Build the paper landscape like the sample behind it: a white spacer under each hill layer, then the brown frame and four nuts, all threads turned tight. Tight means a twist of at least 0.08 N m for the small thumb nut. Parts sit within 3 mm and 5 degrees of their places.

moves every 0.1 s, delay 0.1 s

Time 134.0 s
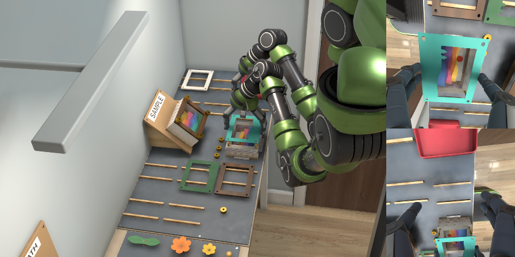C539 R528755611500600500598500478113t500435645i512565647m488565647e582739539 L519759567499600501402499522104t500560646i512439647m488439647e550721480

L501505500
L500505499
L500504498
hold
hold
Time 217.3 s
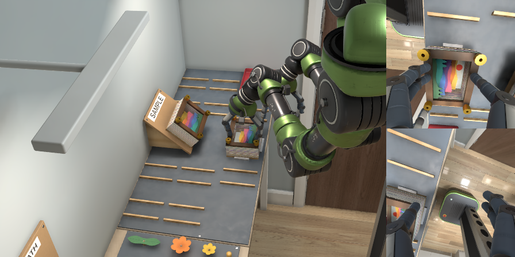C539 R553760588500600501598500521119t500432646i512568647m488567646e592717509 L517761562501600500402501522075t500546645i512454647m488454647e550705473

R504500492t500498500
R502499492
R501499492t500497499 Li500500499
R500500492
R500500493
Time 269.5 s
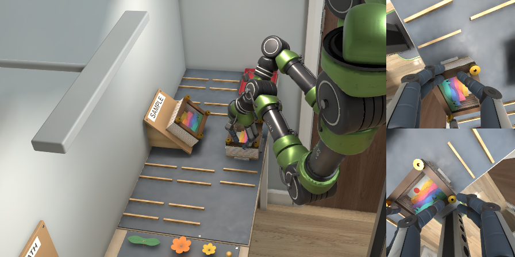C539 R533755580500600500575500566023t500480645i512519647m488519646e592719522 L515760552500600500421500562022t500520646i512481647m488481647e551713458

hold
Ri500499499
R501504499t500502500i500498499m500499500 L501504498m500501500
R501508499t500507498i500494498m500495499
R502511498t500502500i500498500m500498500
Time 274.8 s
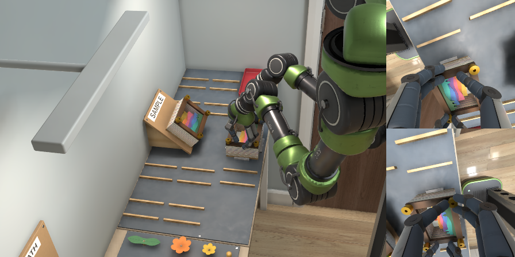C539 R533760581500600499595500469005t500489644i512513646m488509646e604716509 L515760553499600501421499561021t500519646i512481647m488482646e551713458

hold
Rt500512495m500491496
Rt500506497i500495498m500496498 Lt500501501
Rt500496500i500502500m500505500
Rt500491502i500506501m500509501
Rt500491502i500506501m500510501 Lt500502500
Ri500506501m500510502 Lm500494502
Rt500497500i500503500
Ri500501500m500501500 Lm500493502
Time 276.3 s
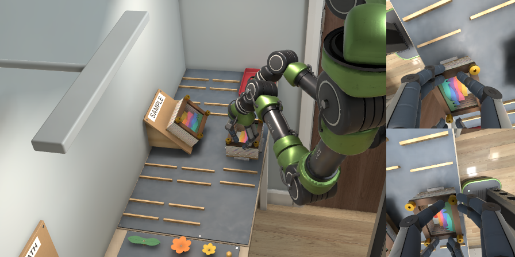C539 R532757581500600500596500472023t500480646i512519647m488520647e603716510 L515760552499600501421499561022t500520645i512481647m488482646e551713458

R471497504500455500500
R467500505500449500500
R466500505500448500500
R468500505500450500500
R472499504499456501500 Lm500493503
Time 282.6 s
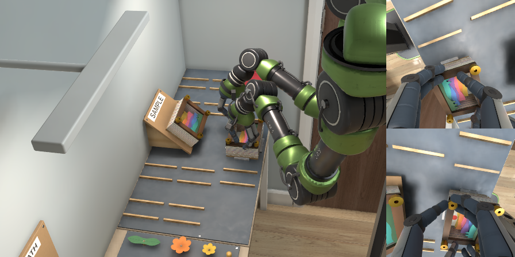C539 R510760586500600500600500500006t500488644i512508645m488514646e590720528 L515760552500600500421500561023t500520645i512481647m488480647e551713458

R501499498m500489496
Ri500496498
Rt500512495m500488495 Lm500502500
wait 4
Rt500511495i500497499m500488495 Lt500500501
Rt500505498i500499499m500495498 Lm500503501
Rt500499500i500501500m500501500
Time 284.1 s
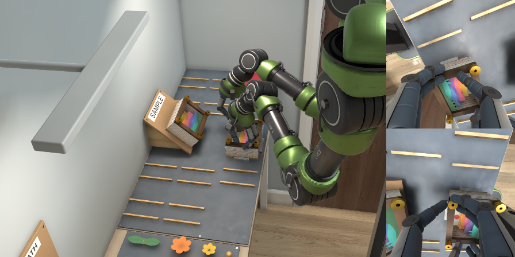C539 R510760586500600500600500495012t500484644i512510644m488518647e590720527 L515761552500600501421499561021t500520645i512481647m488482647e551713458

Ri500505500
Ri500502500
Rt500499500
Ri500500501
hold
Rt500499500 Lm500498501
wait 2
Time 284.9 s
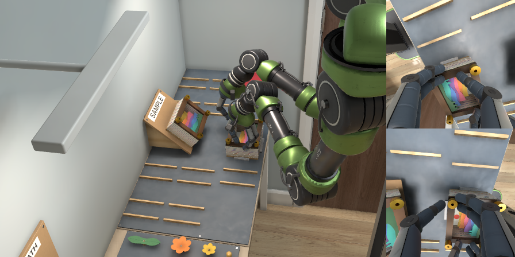C539 R510760586500600500600500495020t500482645i512517646m488519647e590720527 L515761552499600501421499561021t500520645i512481647m488482646e551713458

R501495499
R501490499500499500500
R501489499500495500500t500499500i500501500
R501491499500488500500
R501494499500475500500t500499501 Lt500502501m500497502
R501495499500464500500
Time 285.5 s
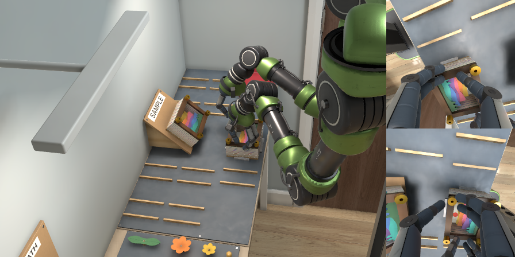C539 R511757586500600500600500501021t500481645i512518646m488519647e589720528 L515761552499600501421499561021t500520645i512481647m488482646e551713458

R500494500500457500500
R500495499500455500500i500501500
R500496499500457500500 Lm500496501
R500498497499461500500 Li500500499m500497501
R500498498499474500500 Lt500501500
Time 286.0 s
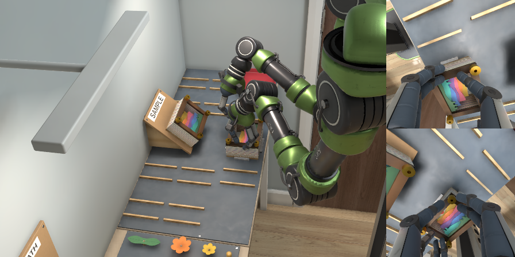C539 R511755586500600501581500559022t500480646i512519646m488519647e583720535 L515761552500600501421499561022t500520646i512481647m488482647e551713458

Lm500497501
R501499499 Lm500497501
hold
hold
hold
Lt500500501m500496502
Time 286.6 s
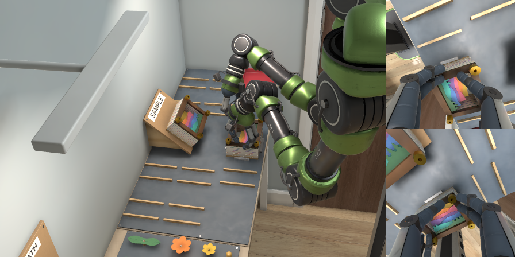C539 R511755585500600500566500575022t500480646i512519646m488519647e580720538 L515761552499600501421499561022t500520645i512481646m488481646e551713458

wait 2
R501503499t500503499i500499500m500498499
R502507498t500506498i500497499m500495499
R502510498t500502499i500499500m500498499
R501511499t500499500m500500501
R500509499t500497501i500500501m500501501
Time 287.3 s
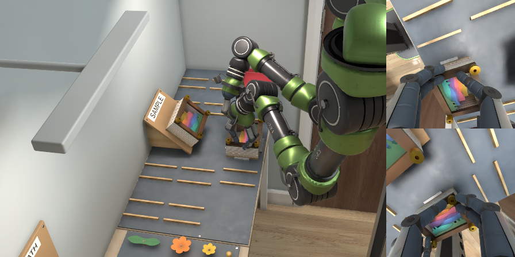C539 R511758585500600500566501575016t500484644i512518646m488516646e580720537 L515761552499600501421499561022t500520646i512481646m488481647e551713458

R500506499
hold
Rt500503500i500496500m500495500
Rt500505500i500495500m500494500
Ri500495500m500494500 Lt500501500
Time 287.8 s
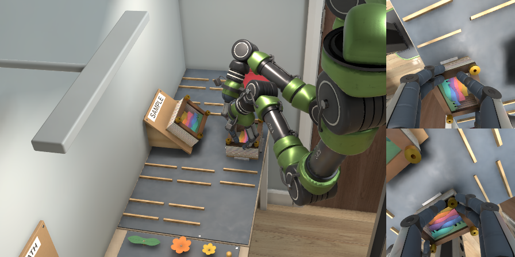C539 R511760585500600500566500575016t500483645i512516647m488516647e581720537 L515761552499600501421499561022t500520646i512481646m488481647e551713458

Rt500505500i500499499m500497499
Rt500505500i500500499m500499499
Rt500501500i500498499m500498499
Rt500505497i500493498m500493497
R501500500t500511494i500487496m500487495 Lt500501501m500496502
R501500500501501500500t500515493i500485495m500485495
R501499499501509500500i500487495m500488495
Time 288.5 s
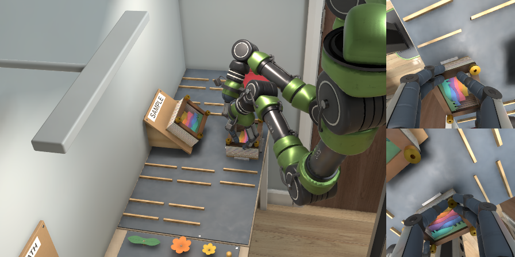C539 R511760585500600500566500575002t500490644i512510645m488508645e581720537 L515761552500600501421499561022t500520645i512481646m488481647e551713458

R500499499500518500500m500491497
R500499499500524500500 Lm500496501
R500499500500527500500
R500499500500527500500i500490496
R500499499500526501500
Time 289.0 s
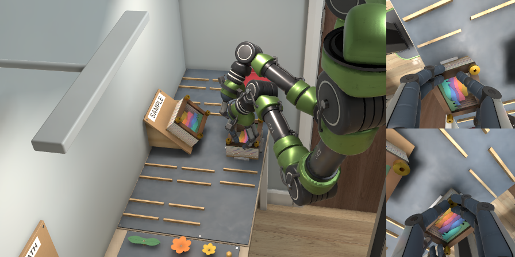C539 R511760585500600500585500552002t500490644i512509645m488507646e584720534 L515760552499600501421499561022t500520646i512481646m488481647e551713458

R501499499500496500500 L501499499500500500500t500502500
Lt500503501
hold
Lt500501500
Lm500498501
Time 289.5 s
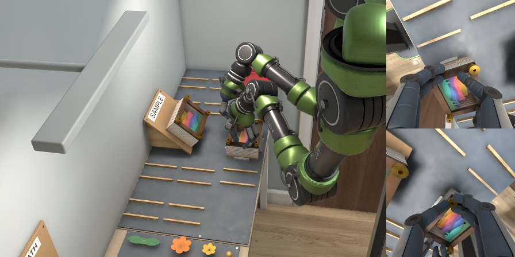C539 R511760585500600500586500551004t500489644i512512646m488508646e584720533 L515760552499600501421499561024t500521646i512481646m488479647e551713458

R501500500500501500500 L501501499
R500500500500506500500t500509496i500491496m500494497 L501503498t500499500m500499501
R500500500500512500500 L501506497499500500500
R500500500500517500500t500511496i500489496m500493497 Lm500499501
R500500500500518500500t500513494i500488495m500491496 Lt500499500m500499501
R500500499500518500500t500514493i500487495m500490495
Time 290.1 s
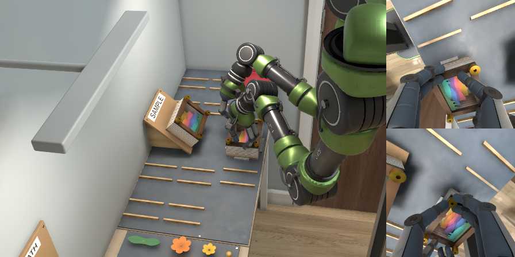C539 R511760585500600500591500541005t500488645i512512646m488508646e585720532 L515760552500600501421499561024t500521646i512481646m488480647e551713458

R500500499501518500500m500489495
R500500499501519500500 Lt500498500m500500501
R500499499500518501500t500514494 L501506497
R501499499500513501500
hold
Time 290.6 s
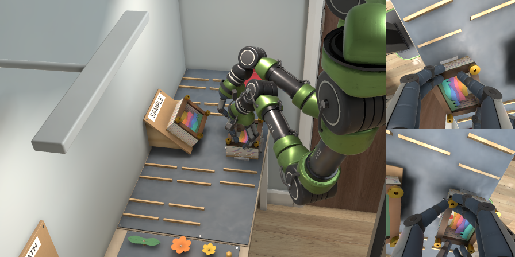C539 R510760586500600500599500514006t500488644i512511646m488511646e588720529 L515760552500600501421499561023t500521646i512481646m488480647e551713458

R501500498500502500500 Lt500498499
Lm500501500
hold
Lm500501501
hold
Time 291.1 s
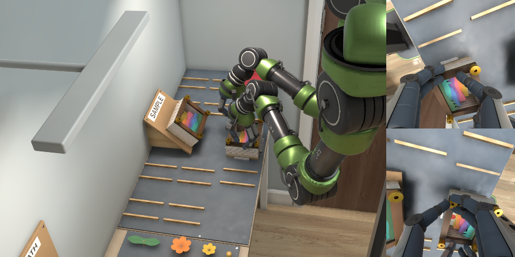C539 R510760586500600500600500509000t500492643i512507645m488507645e589720528 L515761552500600500421499561021t500519645i512481646m488481646e551713458

R501498499500505500500 Lt500501501
R501498499500511500500m500492497
R502498499500515500500t500509496
R503498499500516499500
R503498498500511499500t500508497i500496499 Lt500502501
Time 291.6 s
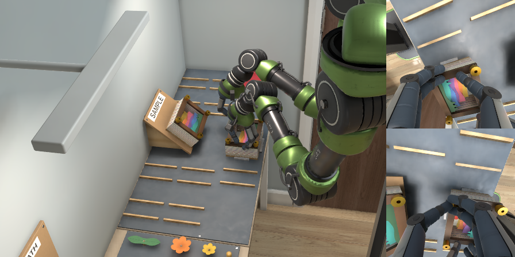C539 R510760586499600500600501498000t500495642i512503643m488500643e590720527 L515761552500600501421499561020t500519645i512481646m488482647e551713458

R503499498500506499500m500498499 Lm500498500
Rt500509496i500495498
Rt500510496m500500501 Lt500503501
Lm500497501
hold
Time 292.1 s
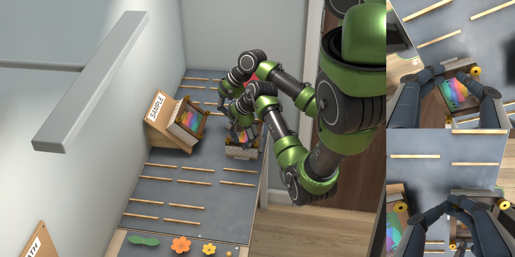C539 R509760586500600500599500488000t500494643i512503645m488495641e590720527 L515761552499600501421499561020t500519645i512481646m488482646e551713458

R504499498 L502505498
R503499498 L502506498t500504502
R502499499
R500499499 Lt500505502m500496501
R499499500t500511494i500493496
R499498500 Lt500505502
R498498500 Lm500495502
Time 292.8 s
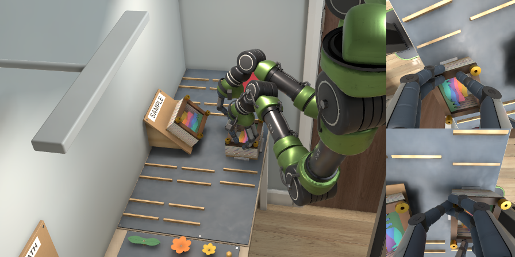C539 R509760587500600500599500488000t500496642i512504645m488495641e590720528 L515761552499600501421499561020t500519645i512481646m488482646e551713458

R498497500t500510496m500499500 Lt500506502
R499497500
Lm500494502
Rm500497499
Rt500508496i500495498m500497499 Lt500506502
Lm500493502
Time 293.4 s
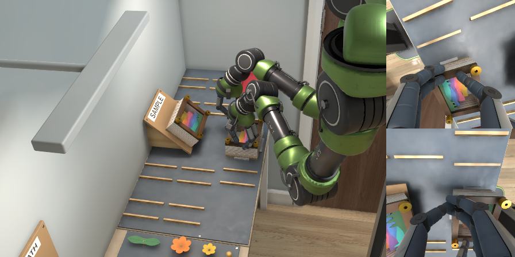C539 R508759587500600500599500488000t500499642i512500643m488497642e589720529 L515761552499600501421498561020t500519645i512481646m488483646e551713458

hold
Rm500496499 Lm500492502
L501500499500500500500t500507502
hold
Rm500497499 Lt500506502m500492502
L501501499
Rt500507496i500496498m500498499
Rt500503497i500499499m500501500 L501500499t500502501m500495502
R501496499t500497501i500504502m500506503 L501496499
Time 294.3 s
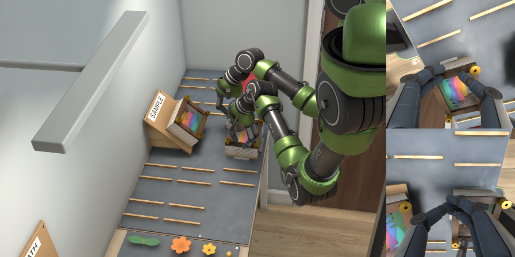C539 R508759587500600500599500488000t500499642i512500643m488496643e589720529 L515760552499600501421498561026t500523647i512481646m488479647e551713458

R501492499t500494502i500506503m500508504 L501492499t500501500m500496501
R500488499t500494502i500506503m500508504 L501488499t500498499
R502487499t500494501i500506502m500509504 L499486500500497500500t500496498m500501499
R507491498t500490502i500510502m500514504 L494488500500486500500m500504499
R513495497500498500500t500483503i500517503m500521505 L488492502500474500500m500505498
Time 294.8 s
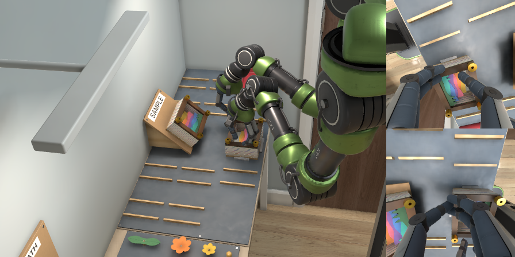C539 R508756587500600500599500488000t500497642i512502645m488497643e588720529 L515756552499600501419499559026t500522646i512481646m488476648e551713458

R521498496500491500500t500479503i500518502m500525505 L484496503500463500500m500504499
R526499496500484500500m500523504 L482498504500458499500t500499500
R528499495500479500500t500492500i500506500m500511501 L481500503500456499500
R526499495500479501500t500499500m500504500 L482500503500458500500
R521499496500483501500m500499500 L485500502499467500500
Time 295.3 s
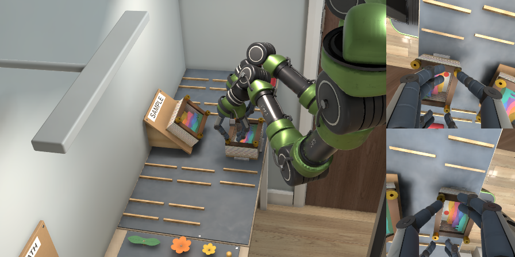C539 R518755585500600500600500507029t500476645i512521647m488522647e592720525 L507755554500600500400500505022t500520645i512481646m488481647e548708469

R514501497500488500500t500502501i500499500 L490499501499477500500
R508505498 L495499500500488500500
R504510498t500502500
R502513498m500499500
R501514499i500499500
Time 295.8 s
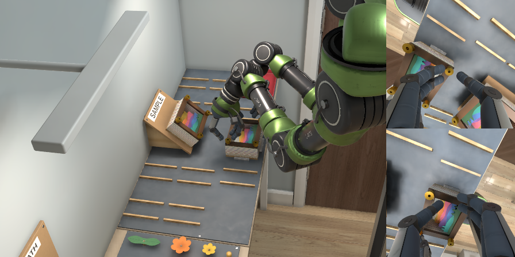C539 R522757584500600500598500521026t500478645i512520647m488521647e593719522 L503755555500600500403500478022t500520645i512481646m488481647e545703476

R501511499 L501500499500500500500
R501507499 L501500499
R501504499t500501501m500499500
Rt500501500i500498499m500499500
Rt500504499i500495498m500496499
Rt500508497i500493497m500492498
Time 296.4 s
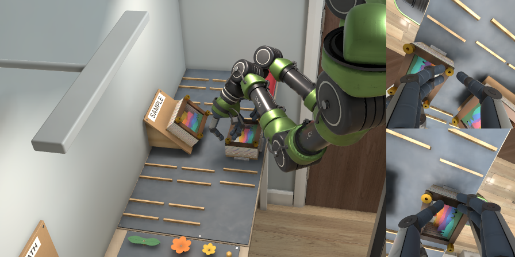C539 R522760584500600500598500521024t500479645i512519647m488520647e593719522 L504755555500600500403500477022t500520645i512481646m488481647e545703476

Ri500494498
Rm500495499
Rt500501500i500500501m500499500 L501503499t500495499i500503500m500504499
Rt500498501i500502501m500502501 L501507499t500499500i500499500m500501500
Rt500497502i500503501m500503501 L500510499t500494498i500504499m500505499
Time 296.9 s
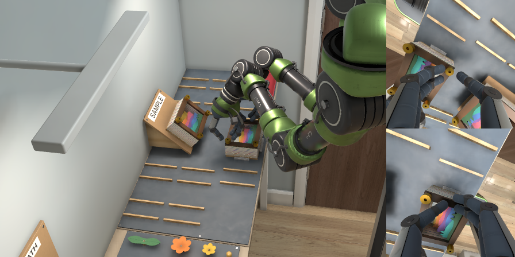C539 R522761584500600500598500521010t500487642i512513645m488513644e594719522 L504756555500600500403500477021t500519645i512481646m488481647e545703476

Rt500496502i500503501m500504502 L500510500t500501500i500500501m500500501
Ri500503501 L500508500
Rt500495502 L501505499t500503501m500498500
Rm500504502 Lm500499500
Ri500501500 Lt500497501i500506500m500506500
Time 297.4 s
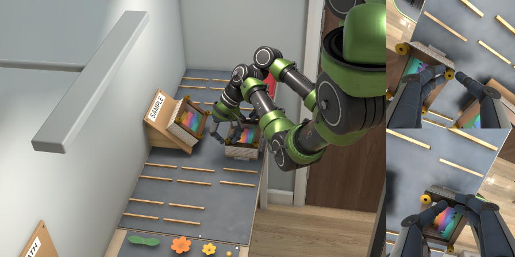C539 R522761584500600500598500521013t500486643i512517646m488514645e594719522 L503760555500600500403500477019t500518645i512482647m488483647e545702476

Ri500501500 Lm500505500
Rm500505502 Lt500495500i500506499m500505500
Rt500496502i500501500 L500500499t500494500i500507500m500501500
Lt500499500i500506500
Li500506500
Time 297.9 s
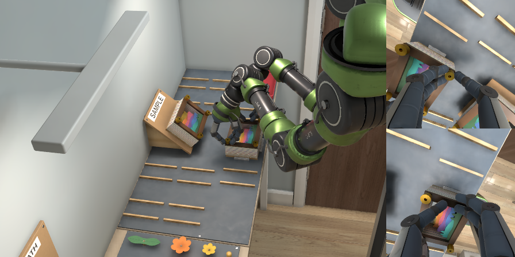C539 R522761584500600500598500521014t500485644i512518646m488514645e594719522 L504760555500600500403500478010t500514646i512488647m488487647e545703476

Lt500495498i500504498m500505498
Lt500488495i500507496m500509497
Rt500496501 Lt500482492i500511494m500513495
Li500512494m500513495
L501499500500501500500t500489495i500508496m500509496
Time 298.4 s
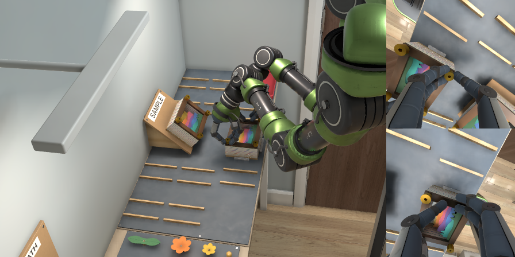C539 R522761584500600500598500521015t500485644i512518646m488514645e594719522 L503760555500600500403500477007t500513645i512490647m488488647e545703476

L501499500500509500500m500508497
L501499500500517500500t500495498i500503499
L501499500500522501500t500494498i500504499
L501499500500524501500
L501499500501524500500t500492497i500505498
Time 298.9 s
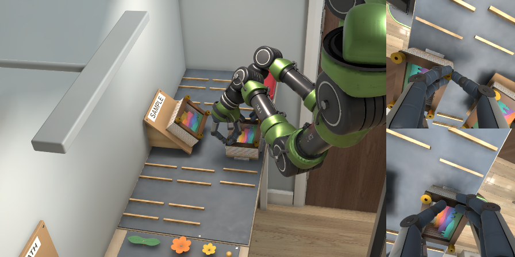C539 R522761584500600500598500521016t500483644i512518646m488515645e594719522 L503760555500600500400500497000t500509644i512494645m488491646e545704474

L500499499501523500500
L500499499500518500500t500491496
L501499499500513500500m500507497
L501499499500510500500i500506497m500508496
L501499499500508500500t500490495m500509496
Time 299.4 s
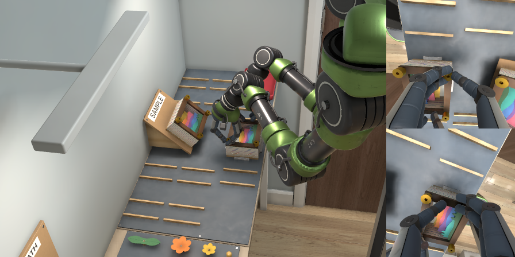C539 R522761584500600500598500521016t500483644i512518646m488515645e594719522 L503760556500600500404500526000t500509644i512494645m488489646e546707469

L501499499500508500500m500510496
L501499500500509500500t500488494i500507497m500512496
L501499500500514500500t500487494m500513495
L501499500500518500500
L501500499501517500500t500486493
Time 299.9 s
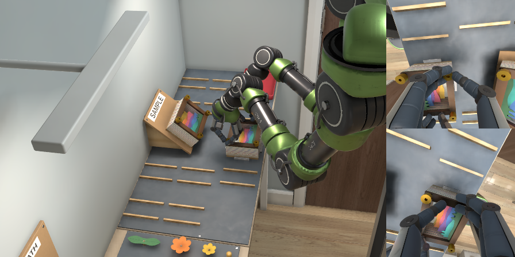C539 R522761584500600500598500521017t500483644i512518646m488515645e593719522 L503760556500600500409500542002t500510644i512494645m488487647e546708467

L501500499501513500500
L501500499500509500500
L501500499500508501500
L501500499500508501500
L501499499500508500500m500514494
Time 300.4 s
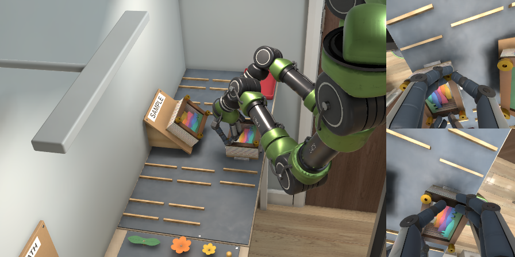C539 R522761584500600500598500521017t500483644i512518646m488515645e593719522 L503760556500600500419500558000t500509644i512496645m488489646e546710464

hold
hold
hold
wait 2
Li500504498m500512495
hold
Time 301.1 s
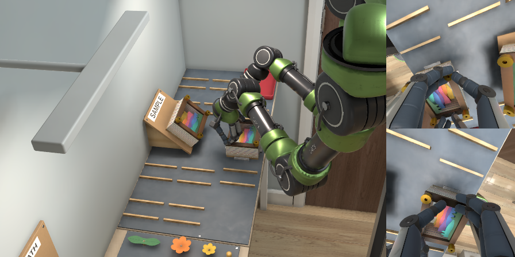C539 R522761584500600500598500521017t500483644i512518646m488515645e594719522 L503760556500600500422500563000t500509643i512496645m488489646e546710464

Lt500490496i500503498m500510496
L501499499t500497499i500501500m500504499
Lt500501500i500499500m500501500
Lt500502500i500497500m500499500
Lt500503499i500496500m500499499
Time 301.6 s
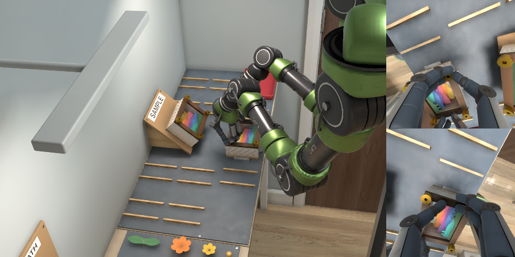C539 R522761584500600500598500521017t500483644i512518646m488515645e594719522 L503760556500600500422500562003t500511644i512496645m488486647e546710463

Lt500504499i500494500m500498499
Lt500508500i500485501m500495499
Lt500509502i500482503m500495500
Lt500505502i500481503m500495500
Li500485502m500498500
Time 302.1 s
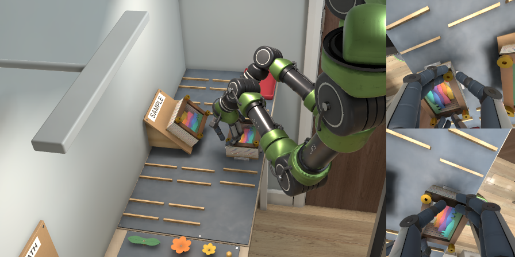C539 R522761584500600500598500521017t500483644i512518646m488515645e593719522 L503760556500600500422500562021t500520644i512483646m488480646e546710463

Li500498500m500501500
Li500504500
hold
hold
Li500502500
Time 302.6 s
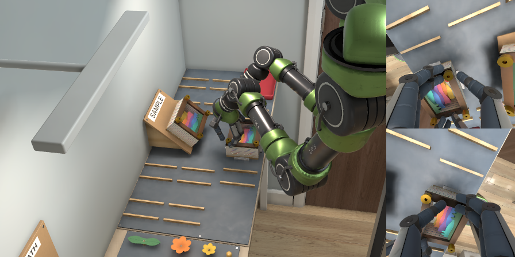C539 R522761584500600500598500521017t500483644i512518646m488515645e593719522 L503760556500600500422500562023t500520645i512480647m488480646e546710464

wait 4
L501500498
hold
hold
hold
L501494499
L501490499
